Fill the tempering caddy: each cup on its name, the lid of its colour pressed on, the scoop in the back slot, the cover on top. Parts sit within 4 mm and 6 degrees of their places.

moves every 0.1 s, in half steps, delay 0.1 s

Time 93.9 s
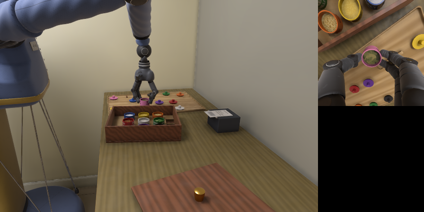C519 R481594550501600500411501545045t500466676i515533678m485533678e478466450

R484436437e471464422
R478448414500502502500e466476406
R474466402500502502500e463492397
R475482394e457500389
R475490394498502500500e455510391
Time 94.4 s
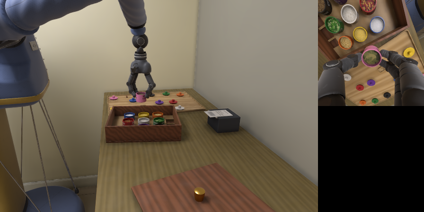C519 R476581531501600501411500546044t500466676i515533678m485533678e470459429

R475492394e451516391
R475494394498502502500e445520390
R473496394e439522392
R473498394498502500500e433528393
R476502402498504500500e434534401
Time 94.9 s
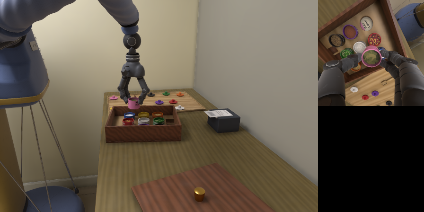C519 R471580504500600501412500547044t500466676i515533678m485533678e455463399

R480510414e441536418
R484516437
R489520459
R493516482
R496510496
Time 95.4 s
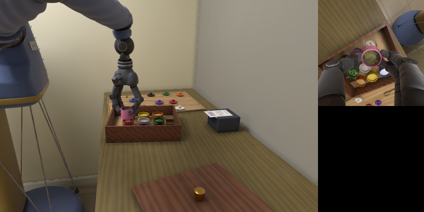C519 R465584480500600501413500549044t500466676i515533678m485533678e441471379

hold
hold
hold
hold
hold
R498504502
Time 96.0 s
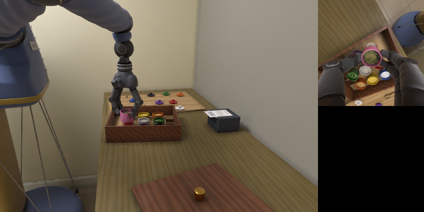C519 R465585479500600500413500549044t500466676i515533678m485533678e441472379

R498512502
R498522502
R498532502
R498538502e506520500
R498534502e504516500
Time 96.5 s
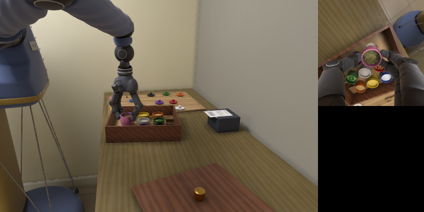C519 R465591479500600500413500549044t500466676i515533678m485533678e442475379

R498524502e500514496
R498516500e498512494
hold
hold
hold
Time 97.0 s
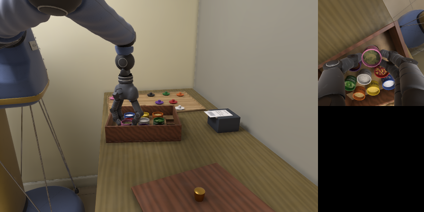C519 R465598479500600500413500549044t500466676i515533678m485533678e444477380

hold
hold
R496502504
R496508504
R498514502
R498518502
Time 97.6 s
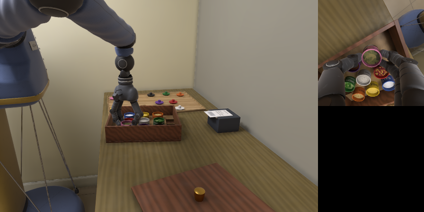C519 R465599480500600500413500549044t500466676i515533678m485533678e444478381

R496518502
R496514500
R498506500
R498500502
hold
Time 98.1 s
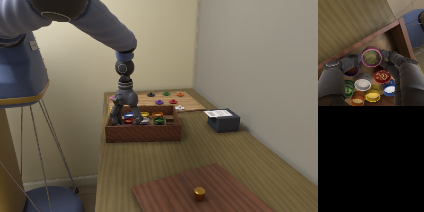C519 R465603479500600500413500549044t500466676i515533678m485533678e445480381

hold
Rt500507498i500494499m500494499
Rt500499500i500499500m500499500
R498496502t500499500i500501500m500502500
Rt500498500i500503500m500503500
R498490502t500497500i500504500m500504500
R498478502t500492500i500508500m500508500
R498458502t500492500m500508500e487486489
R498444500e483478489
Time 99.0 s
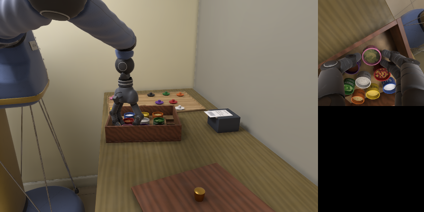C519 R465600480500600500413500549058t500459676i515540678m485539678e445479381

R496460502e487484489
R496486502
Ri500501500
hold
R500494502t500504500i500496500m500496500
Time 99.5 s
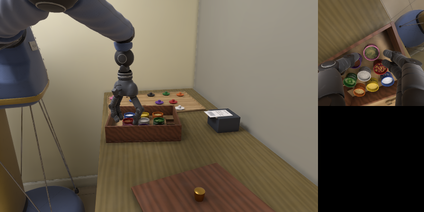C519 R465594480500600500413500549065t500455676i515543678m485544678e443475380

R501482508t500512500i500488500m500488500
R505472520i500488500m500488500
R519470547500498500500t500512500i500488500m500487500
R533472576500496500500t500502500i500499500m500498500
R540480593500492500500t500506499i500495499m500495499e559468582
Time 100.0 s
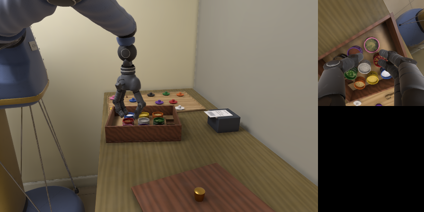C519 R469589487500600500412500548039t500469676i515530678m485530678e446472385

R544490597500490500500t500501500i500499500m500499500e560474590
R544496597500490500500t500505499i500495499m500494499e556482588
R542498595500490498500t500502500i500498500m500497500e550488586
R542500595502488498500t500502500e546496587
R542500597502488498500t500507498i500495499m500495498e542498587
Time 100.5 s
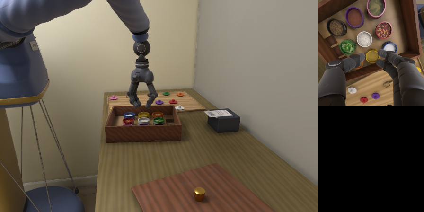C519 R481587513500600499408500539031t500472676i515527677m485526678e463465411

R544500597502490498500t500501500i500499500m500499500e538498591
R544500597500490498500t500505499i500496499m500495499
R542498597500490498500t500497502i500501501m500502501
R542500597502490500500
R544500597502488498500
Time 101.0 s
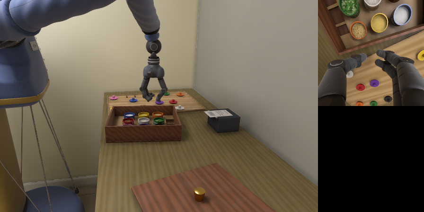C519 R493588538500600499405500531024t500476675i515524677m485523677e474463439

R544500597502488498500e520502596
R542500595500490498500
R542500595500490498500
R542500595502490498500
R544500595502490498500
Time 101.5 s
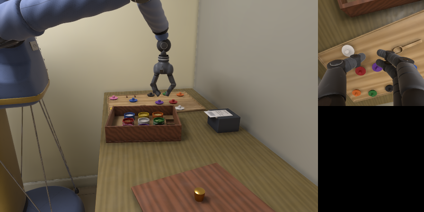C519 R507589567499600500402499520029t500473677i515525678m485525678e480464466

R544500595500490498500e501508604
R542500597500490498500
R544498599500490496500
R544500597502490496500
R544500597502488498500
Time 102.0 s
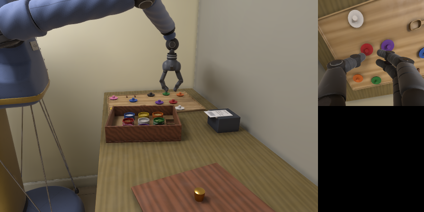C519 R520590594499600500400499510029t500473677i515525678m485525678e480467496

R544502595500488498500
R542502595500490498500
R540504593500490496500
R538510587500490496500
R535514574500492498500
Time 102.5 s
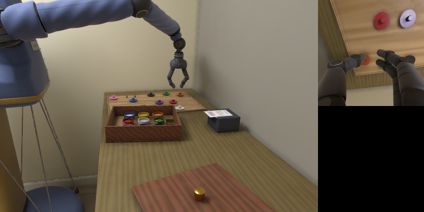C519 R532591620499600500400499499029t500473677i515525678m485525678e473475528

R525520554
R516522535502496496500
R507516514
R502508502
hold
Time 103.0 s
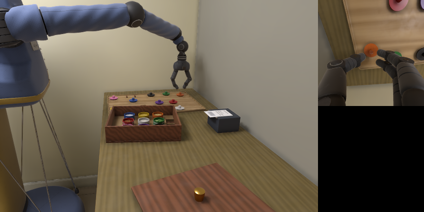C519 R538597631500600500400500495029t500473677i515525678m485525678e465485549

hold
hold
hold
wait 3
R494498498
hold
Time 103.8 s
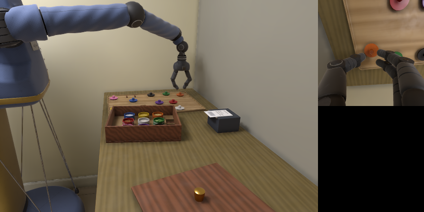C519 R538597631500600501400500495029t500473677i515525678m485525678e465486549

R496498498
hold
hold
R498510498t500505500i500496500m500497500
R500522496t500512500i500488500m500489500
R498532498m500489500
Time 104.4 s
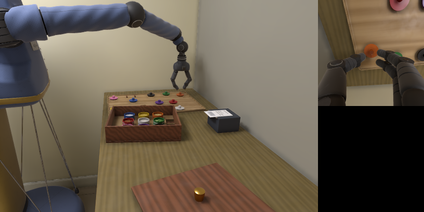C519 R538598631500600501400500495028t500474677i515525678m485525678e465486548

R498536498t500503499i500498500m500498500
R498532500t500506498i500496499m500496499
R496522500t500501500i500499500m500499500
R496508500t500504499i500496499m500496499e489514515
Rt500506498i500495499m500496499
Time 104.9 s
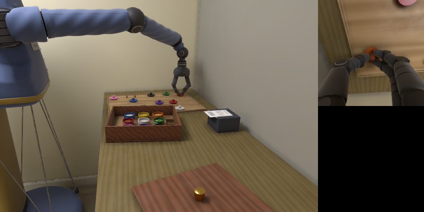C519 R538606631500600501400500495008t500485676i515515678m485516678e466492549

Rt500507497i500495498m500495498
Rt500506498
hold
hold
R494492500
R494480500
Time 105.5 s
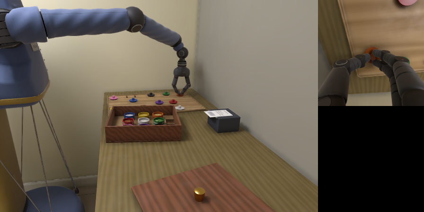C519 R538606631500600501400500495004t500487675i515513677m485514677e465491549

R496462498
R496454498
R496468500
R496490500
hold
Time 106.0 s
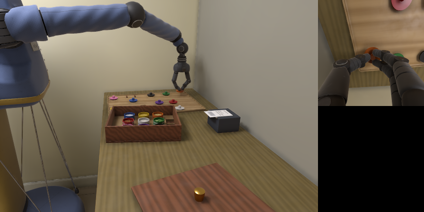C519 R538599631500600501400500495004t500487675i515513677m485514677e466486548

R498498498
R496494498
R494480496
R493464489
R486448465
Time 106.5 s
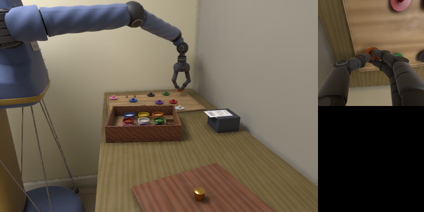C519 R538598630500600501400500495004t500487675i515513677m485514677e466485547

R478440438
R472448414
R465466399
R463482395
R463490397e525472391
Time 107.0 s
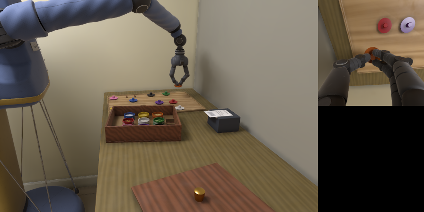C519 R532585612501600501400501495004t500487675i515513677m485514677e474469521

R463494399
R463492397
R463496395
R463494395
R463494395
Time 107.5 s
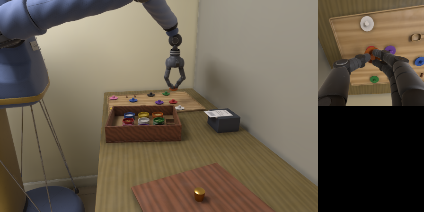C519 R523584584501600501400501495004t500487675i515513677m485514677e479461488

R463494395e496490404
R463496397e492490407
R463494397498500502500e488492405
R465494397e484496403
R465494397e480500402
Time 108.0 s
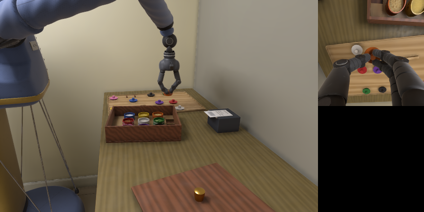C519 R513583554501600501400501495004t500487675i515513677m485514677e477457458

R463496397e477500400
R464498401
R468502410
R469510420
R478516440
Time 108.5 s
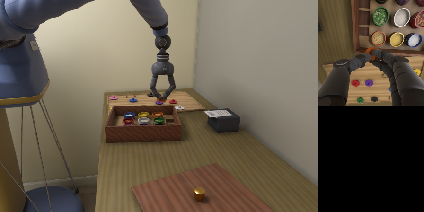C519 R504583526501600501400501495004t500487675i515513677m485514677e470457430

R487520461
R491516483e497508488
R494510496
hold
hold
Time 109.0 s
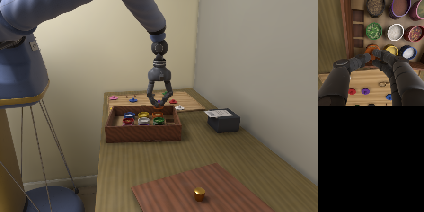C519 R500588517500600500400500495004t500487675i515513677m485514677e467460422

hold
hold
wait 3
R498496504
R500496506
hold
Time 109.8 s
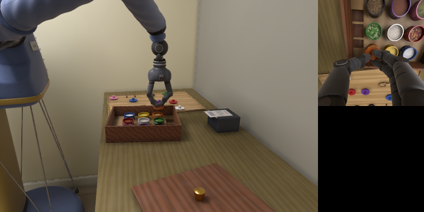C519 R500588517500600500400500495004t500487675i515513677m485514677e467460422

hold
hold
R496508502
R496520504
R496532504
R496538504
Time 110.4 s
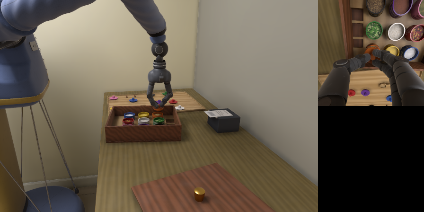C519 R500590517500600500400500495004t500487675i515513677m485514677e468461423

R498532504
R496524504
R496520502
R496524502e506514502
R496532500e508518507
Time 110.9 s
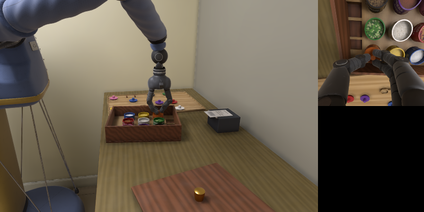C519 R500597518500600500400500495004t500488675i515513677m485514677e470466424

R496538500e508524505
R496540500
R496536500
R496522500
R496508500
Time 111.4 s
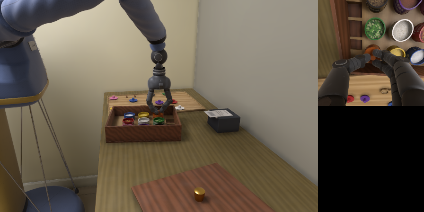C519 R500597518501600500400501495004t500488674i515514676m485515676e470466425

R496506500
hold
hold
R494506502t500502500i500497500m500497500
Rt500495501i500503501m500502501
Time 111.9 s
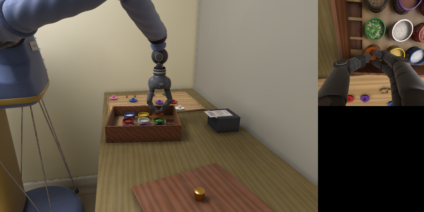C519 R500597518500600500400500495004t500488675i515514677m485515677e470466424

R496506502t500488501i500510501m500509501
R496502502t500485501i500512501m500511501
R496488500t500485502i500513502m500513502
R498470506t500487502i500512502m500511502
R500450534t500497501i500505501m500505501e503474522
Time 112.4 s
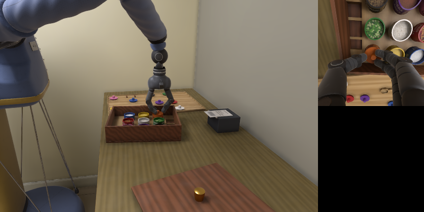C519 R500597518500600500400500495025t500475676i515523677m485523677e470465424

R504444564t500501500i500501500m500499500e511466551
R506460591i500498500m500498500e521478576
R509482605e528494592
R511494611i500498500e529504600
R509500609e525508600
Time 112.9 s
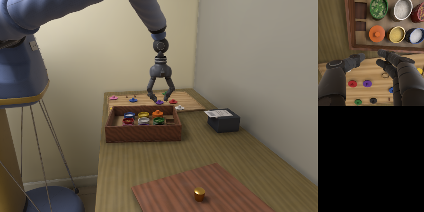C519 R502587536500600500400500495031t500472676i515527678m485526678e473459440

R509502609e521510600
R509502609e517512599
R509502609e515516599
R509502609e511518603
R509502609e505516601
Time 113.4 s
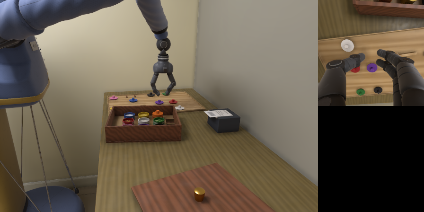C519 R506588566499600500400499495031t500473676i515526678m485526678e479460469

R509504609e501520602
R511502609e497520602
R509502609e493522606
R509502609e489524606
R509502609e483524609
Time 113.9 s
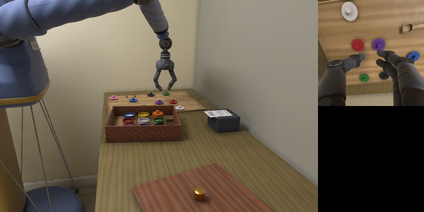C519 R509589597499600500400499495030t500473676i515526678m485526678e479464499

R509504609
R507508605
R508512597
R508516587
R506520565
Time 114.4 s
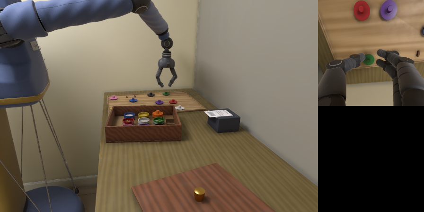C519 R512591626499600500400499495030t500473676i515526678m485526678e472471529

R501522540
R501518518
R500512506
hold
hold
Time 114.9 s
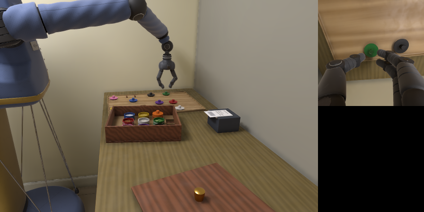C519 R513597636500600500400500495030t500473676i515526678m485526678e468478541

hold
hold
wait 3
R496498498
hold
R498498498
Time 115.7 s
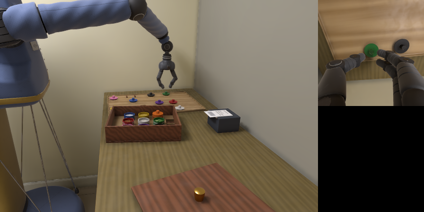C519 R513597636500600500400500495030t500473676i515526678m485526678e468478540

R498498500
hold
R498500502t500504500i500496500m500495500
R498508500t500511500i500488500m500488500
R500520498t500511500i500488500m500488500
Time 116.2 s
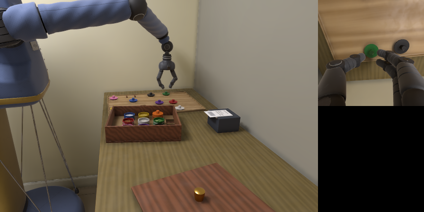C519 R513597636500600500400500495029t500473676i515525678m485525678e469478540

R500532498t500501500i500498500m500498500
R498538500t500504499i500496499m500496499
R498534500t500501500i500499500m500498500
R498522500t500505499i500495499m500495499
R498508500t500505498i500495498m500495498
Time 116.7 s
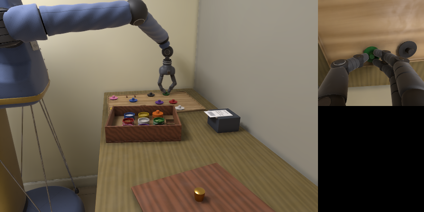C519 R514606636500600500400500495009t500483676i515515678m485515678e469484541

Rt500507498i500494498m500494498
hold
Rm500496499
hold
R496502500
R496492500
R496480500
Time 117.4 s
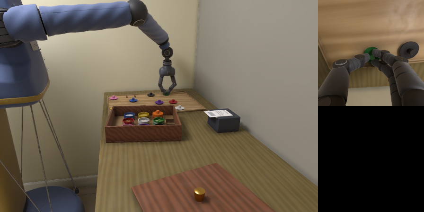C519 R514606636500600500400500495004t500486676i515512677m485512677e469484541

R498462502e494480506
R498454502e491474507
R496468500
hold
hold
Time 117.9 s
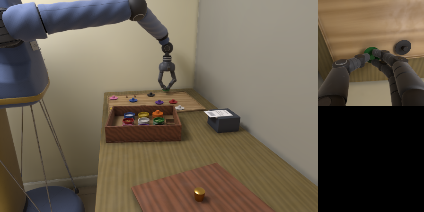C519 R514599636500600500400500495004t500486676i515512677m485512677e469478540

hold
R498482498
R497464492
R494448468
R490442441
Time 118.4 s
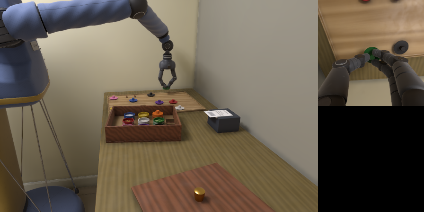C519 R514594634500600500400500495004t500486676i515512677m485512677e469476539

R491450417
R488466403
R489480397
R489490397e520478403
R487494399
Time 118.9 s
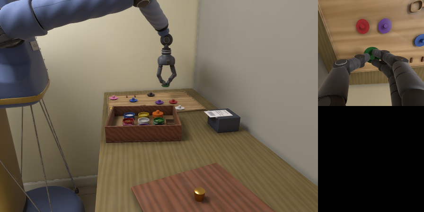C519 R511585609501600501400501495004t500486676i515512677m485512677e476465513

R487494397
R487496397
R489494397
R489494397e502492406
R489496397e498490408
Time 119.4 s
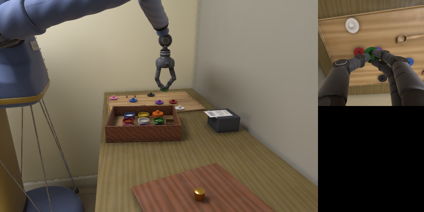C519 R509584580501600501400501495004t500486676i515512677m485512677e479460484

R487496399e496496408
R487494399e492498405
R489494397e488498405
R489494397e484498407
R489494399e482500409
